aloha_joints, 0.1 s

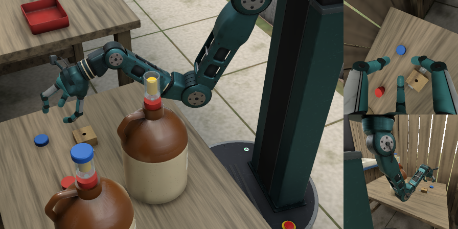R joints 12 16 111 18 -59 155, 608 -80 124, 52 -7 -85, -85 -19 -50, 56, tips 0 -37 153, 31 18 153, -31 18 153. Torso joints 438. Base. Camera 554 992 1016, -19 -72 -67, -96 27 -1
[0.216, 0.281, 1.944, 0.317, -1.031, 2.703, 0.38, 0.000, -0.037, 0.153, 0.031, 0.018, 0.153, -0.031, 0.018, 0.153, 0.438, 0.000, 0.000, 0.000]

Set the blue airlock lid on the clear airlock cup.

[0.206, 0.332, 1.872, 0.286, -1.065, 2.729, 0.38, 0.000, -0.036, 0.153, 0.031, 0.018, 0.153, -0.031, 0.018, 0.153, 0.438, 0.000, 0.000, 0.000]
